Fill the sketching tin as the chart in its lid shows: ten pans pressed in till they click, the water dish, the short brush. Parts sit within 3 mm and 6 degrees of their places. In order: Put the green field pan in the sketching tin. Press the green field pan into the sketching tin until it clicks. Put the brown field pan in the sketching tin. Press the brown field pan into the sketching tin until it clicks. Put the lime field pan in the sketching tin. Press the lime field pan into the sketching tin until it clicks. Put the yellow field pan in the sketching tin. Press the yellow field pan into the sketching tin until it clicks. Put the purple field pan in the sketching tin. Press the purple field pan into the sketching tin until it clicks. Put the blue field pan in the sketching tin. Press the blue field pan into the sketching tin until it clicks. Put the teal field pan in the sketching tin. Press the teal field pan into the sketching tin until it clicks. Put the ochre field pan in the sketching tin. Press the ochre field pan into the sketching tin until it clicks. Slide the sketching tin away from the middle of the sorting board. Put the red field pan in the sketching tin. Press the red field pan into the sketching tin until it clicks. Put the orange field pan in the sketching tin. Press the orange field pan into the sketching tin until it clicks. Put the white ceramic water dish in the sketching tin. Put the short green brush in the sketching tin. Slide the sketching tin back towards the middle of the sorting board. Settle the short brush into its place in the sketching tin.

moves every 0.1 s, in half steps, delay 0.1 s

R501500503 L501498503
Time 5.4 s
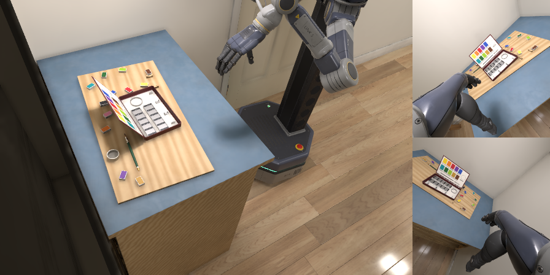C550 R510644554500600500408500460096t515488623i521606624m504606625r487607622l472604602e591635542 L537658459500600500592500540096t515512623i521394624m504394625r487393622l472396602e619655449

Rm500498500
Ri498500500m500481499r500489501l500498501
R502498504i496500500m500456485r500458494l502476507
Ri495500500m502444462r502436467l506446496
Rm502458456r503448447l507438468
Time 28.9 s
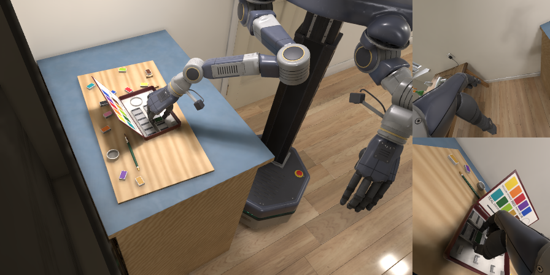C550 R475711444487597522414500449015t515526625i515569625m507543574r490540566l478539560e575640439 L602658350500600500550500586096t515512623i521394624m504394625r487393622l472396602e674655391

Rt502519494i503481494m500500497l501501497
R500494502t502520494i503481494m500500497r500500497l501500497
R500486502500498500500m500500497r500500497e498484500
R500484502500496500500i502481494m500500497l500500498
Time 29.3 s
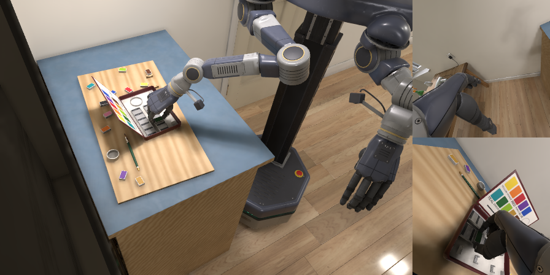C550 R474711444487597522414500449012t515528624i516567625m507543571r490540563l479540557e575639439 L602658350500600500550500586096t515512623i521394624m504394625r487393622l472396602e674655391

R499486504500494500500m500500497r500500497l500500498
R501490502500494500500
Rm500500497r500501497l500501498
R502498500
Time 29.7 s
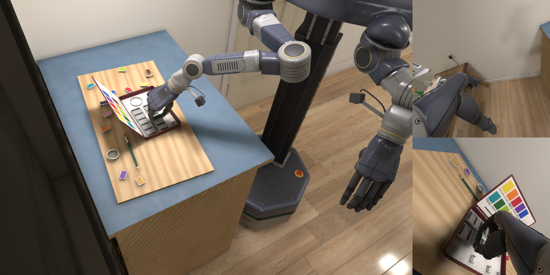C550 R475708444486597522416500446013t515528624i515567625m507543567r490540559l479540554e576637439 L602658350500600500550500586096t515512623i521394624m504394625r487393622l472396602e674655391

R500498502m500500497r500501498l500501498
hold
hold
Rm500501499r500501499l500501499
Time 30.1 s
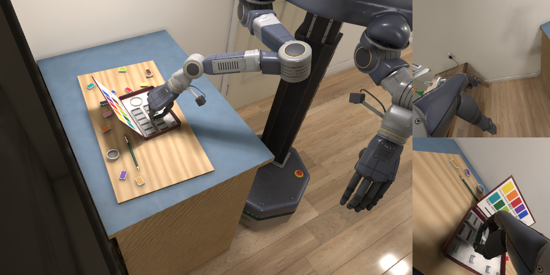C550 R475708444486597522416500446013t515528624i515567625m507543564r490541557l478541552e576637439 L602658350500600500550500586096t515512623i521394624m504394625r487393622l472396602e674655391

R500502502
R501508502500502500500
R501514502r500502499
R500514502
R500512502
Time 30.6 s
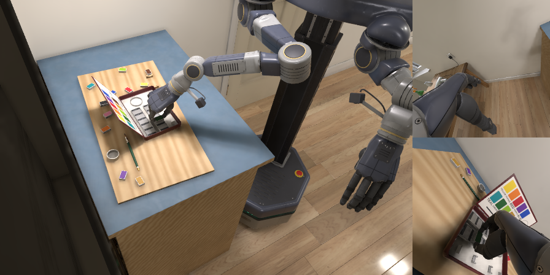C550 R475710444486596522416500446013t515528624i515567625m507544563r490543556l478542551e576638439 L602658350500600500550500586096t515512623i521394624m504394625r487393622l472396602e674655391

R499510504
R499508504
hold
R500504502
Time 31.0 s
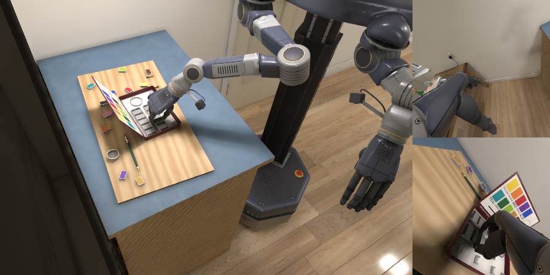C550 R475712444486596522416500446013t515528624i515567625m507544563r490543556l478542551e576640439 L602658350500600500550500586096t515512623i521394624m504394625r487393622l472396602e674655391

hold
hold
R500500502t502515496i502486496
R500498502t501505499i501495499
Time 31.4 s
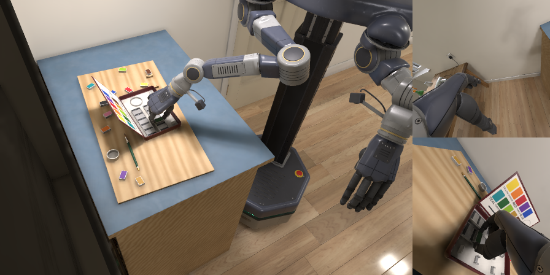C550 R475712444486597522416500446013t515528624i515567625m507544563r490543556l478542551e576640439 L602658350500600500550500586096t515512623i521394624m504394625r487393622l472396602e674655391

R500496502t500499500i500501500
R499490504t500498500i500502500
R499482504t500497500i500503500
R501476504499502498500t500497500i500503500
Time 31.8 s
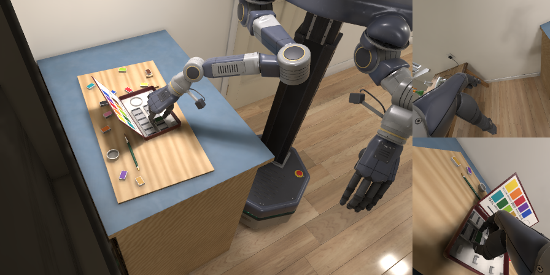C550 R475710444486596522416500446016t515526624i515570625m507544563r490543556l478542551e576640439 L602658350500600500550500586096t515512623i521394624m504394625r487393622l472396602e674655391

R506482510492502492500e486474497
R509492514487500487500t500497500i500501500m500499505r500499502l500499501e475474494
R508496516485500484500t500497500m500498507r500498506l501498505
R508498516484502482500m500498507r500498504l500498504
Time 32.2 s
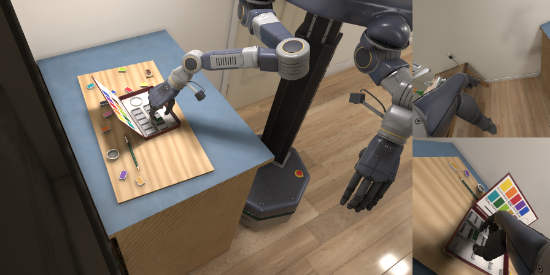C550 R477707445493598516415502447020t515523624i515572625m507544565r490543557l478541551e573635439 L602658350500600500550500586096t515512623i521394624m504394625r487393622l472396602e674655391

R510500517482502481500i500501500m499500506r500498507l501498504
R510504517483500484500m499501504l501499504
R506508510490500489500m500501503r500499505l501500504
R503510505
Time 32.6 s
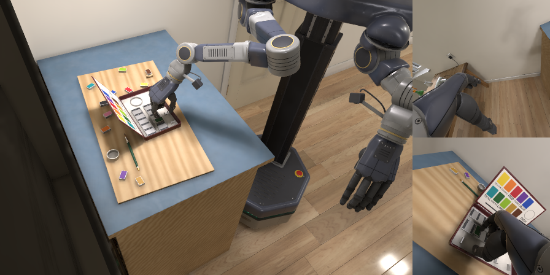C550 R479708448506600503416507447022t515521624i515573625m506543573r490540565l479539558e564631437 L602658350500600500550500586096t515512623i521394624m504394625r487393622l472396602e674655391

R501514502
R501518504l500500501
R501526504e492512498
R501528504
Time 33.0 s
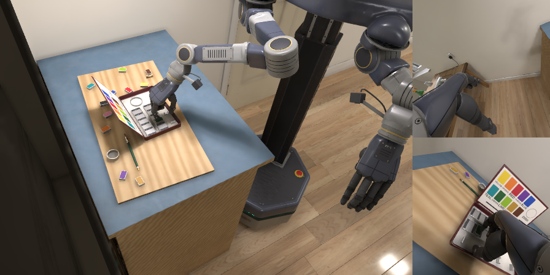C550 R479709447504600502415505447021t515521624i515571624m507543574r490540566l479539560e564633437 L602658350500600500550500586096t515512623i521394624m504394625r487393622l472396602e674655391

R503520505i499502502
R505508505
R503498505i499504502
R503488505
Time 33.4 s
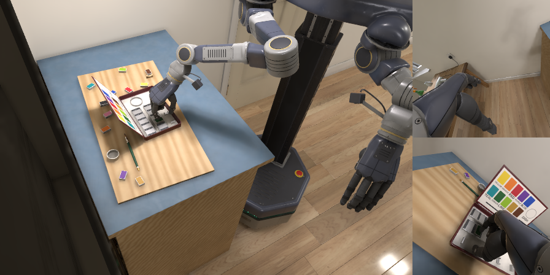C550 R479709447505600502415505447022t515521624i515571625m507543574r490540566l479539560e564632437 L602659350500600500550500586096t515512623i521394624m504394625r487393622l472396602e674655391

R501488504
Ri501500500
hold
Ri500499499
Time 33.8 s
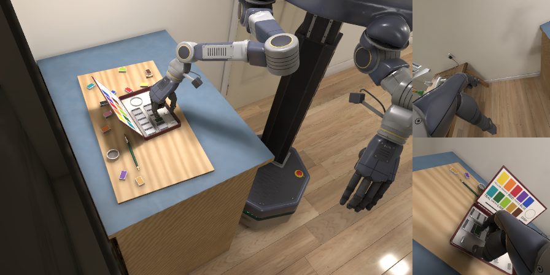C550 R480707448506600503416507447023t515521624i515574626m507543574r490540566l479539560e565631437 L602658350500600500550500586096t515512623i521394624m504394625r487393622l472396602e674655391

R497498505i500498499
R488488518
R476478533e466488496
R463476553e437488497
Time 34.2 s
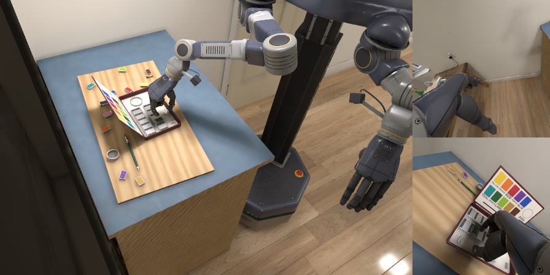C550 R478706450506600504415507447022t515521624i515572625m507543574r490540566l479539560e563630437 L602658350500600500550500586096t515512623i521394624m504394625r487393622l472396602e674655391

R452480573e418496497
R451486587e405504502
R453490594498502501500e399508511
R459494597497504503500e399510519
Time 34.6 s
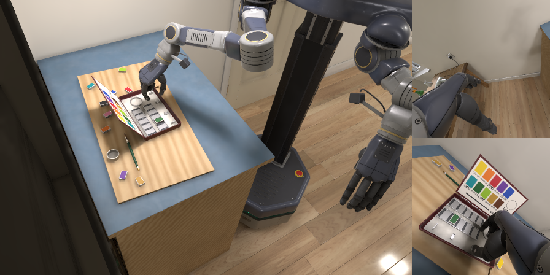C550 R468701466506600503415507447022t515521624i515572625m507543574r490540566l479539560e546629437 L602658350500600500550500586096t515512623i521394624m504394625r487393622l472396602e674655391

R466496601497504503500e402512524
R472498602499504504500e402512534
R476502603499504504500e404510541
R480504604497504503500
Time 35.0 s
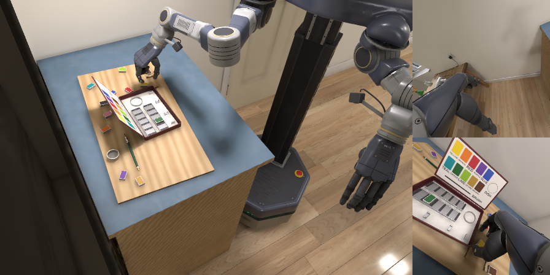C550 R460701491503600501413503450022t515521624i515572625m507543574r490540566l479539560e519631445 L602658350500600500550500586096t515512623i521394624m504394625r487393622l472396602e674655391

R484508603497504503500
R487516589499502504500
R493522572e441518552
R497524547500502502500
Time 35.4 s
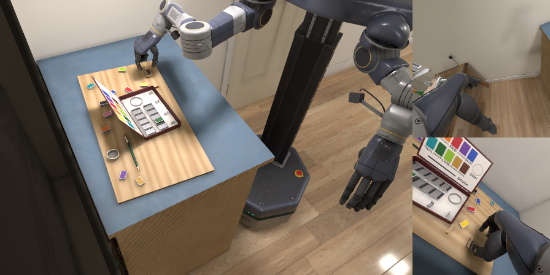C550 R456704510501600500413501451022t515521624i515572625m507543574r490540566l479539560e501636457 L602658351500600500550500586096t515512623i521394624m504394625r487393622l472396602e674655391

R498522524
R501516513
R501512504
hold
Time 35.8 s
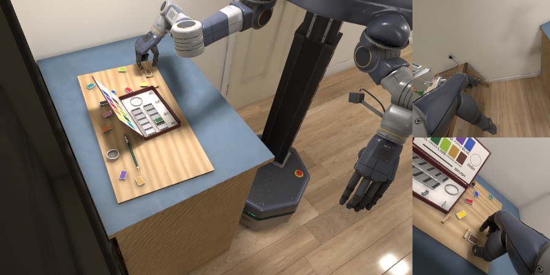C550 R456708513500600500412500452022t515521624i515572625m507543574r490540566l479539560e498638460 L602658350500600500550500586096t515512623i521394624m504394625r487393622l472396602e674655391

hold
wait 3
R504498501
hold
hold
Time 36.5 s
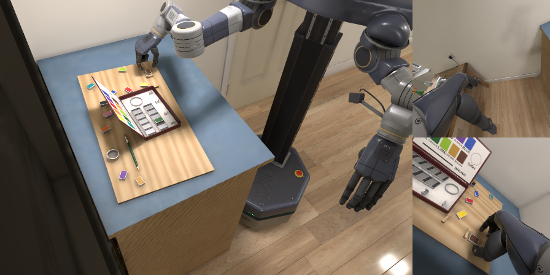C550 R456709513500600500412500452022t515521624i515572625m507543574r490540566l479539560e498639460 L602658351500600500550500586096t515512623i521394624m504394625r487393622l472396602e674655391

hold
R502506500t500505500i500496500
R502512500
R502518500
R504520501t500504500i500496500
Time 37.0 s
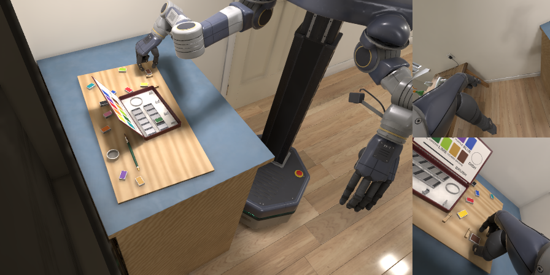C550 R456710513500600500412500452017t515524624i515569625m507543574r490540566l479539560e498640460 L602658351500600500550500586096t515512623i521394624m504394625r487393622l472396602e674655391

R501518502t500504500
R500512502i500496500
Rt500504500i500496500
Rt500504500i500496500
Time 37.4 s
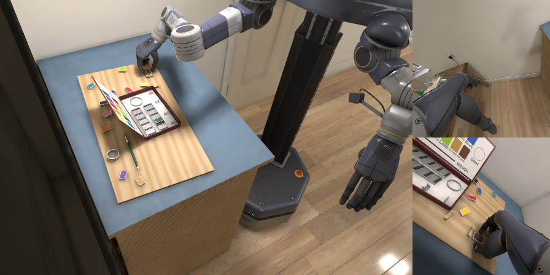C550 R457714513500600500412500452011t515529624i515565625m507543574r490540566l479539560e498642460 L602658351500600500550500586096t515512623i521394624m504394625r487393622l472396602e674655391

Rt500504500i500496500
R502496500t500504500i500496500
R502482500t500503499i500496499e500484498 Le498502500
R499466498500502500500t501510497i502490497m500500498r500501498l500500498e504474493
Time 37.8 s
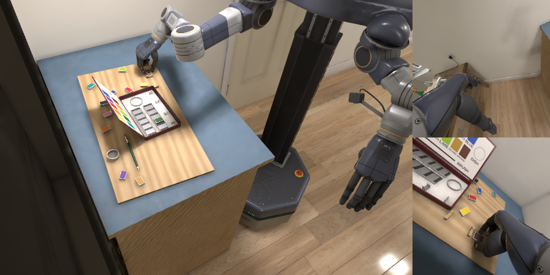C550 R457714513500600500412500452007t515531625i515563626m507543574r490540566l479539560e498642460 L602658351500600500550500586096t515512623i521394624m504394625r487393622l472396602e674655391

R488450483500512500500t502516494i503484494m500500497r500500497e524464477
R477444466500524500500m500500497l501500497e544458461
R473454457500532500500t501517494i502484494m500500497r500500497l501501497
R472468452500536500500m500500497r500500497
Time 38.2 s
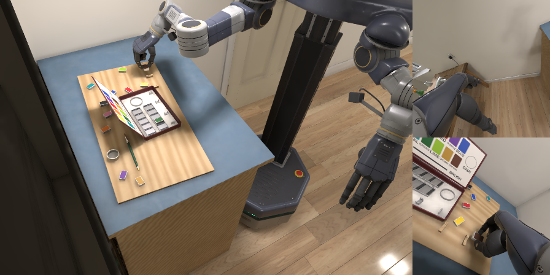C550 R454704509500600500408500460005t515533624i516561625m507543571r490540563l479539558e503634455 L602658351500600500550500586096t515512623i521394624m504394625r487393622l472396602e674655391

R474476447500536500500m500500497l500500498
R478480445500536500500m500500497r500500497l500500498e571478459
R490478446500538500500e577478463
R501474445500538500500m500500497r500500497l500501498e582480466
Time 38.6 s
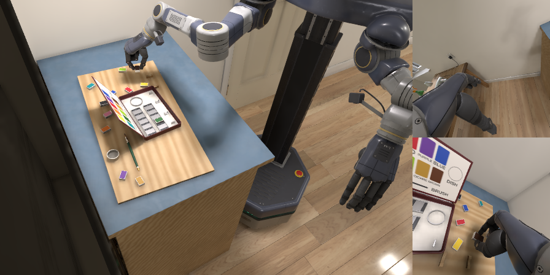C550 R448698498500600500401500487005t515533624i515561625m507544568r491540560l479540555e518629446 L602658350500600500550500586096t515512623i521394624m504394625r487393622l472396602e674655391

R508470447500536500500e583476472
R514468450500536500500t502517495m500500497r499501498l500501498
R519466453500538500500
R521464454500538500500
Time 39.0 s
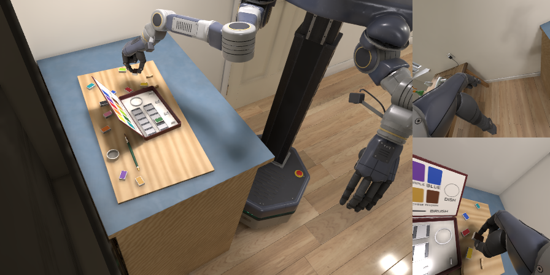C550 R449692485501600500401501515005t515533624i515561625m507544565r490540558l479541552e535625440 L602658350500600500550500586096t515512623i521394624m504394625r487393622l472396602e674655391

R525464455500538500500m500501499r500502499l500501499
R527468457500538500500
R529474455500538500500
R529484454500538500500
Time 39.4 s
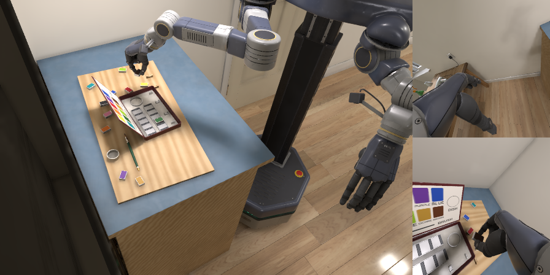C550 R455684475500600500409500542005t515533624i515561625m507544563r490542556l478542551e551629437 L602658350500600500550500586096t515512623i521394624m504394625r487393622l472396602e674655391

R529506455500538500500e531540499
R526528461499538498500
R519546472499538498500
R513558480498538500500
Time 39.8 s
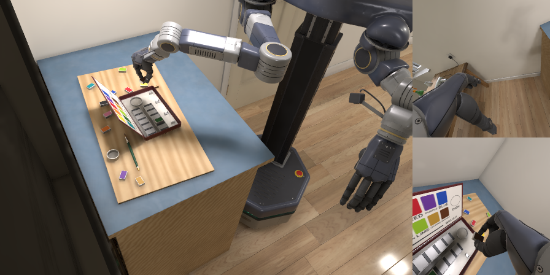C550 R461685465500600500425500566005t515533624i515561625m507545563r490542556l478542551e559638436 L602658350500600500550500586096t515512623i521394624m504394625r487393622l472396602e674655391

R509570490498532500500e493544503
R506574493498526500500e491540504
R505560497500516500500e491532504
R502542500500506500500
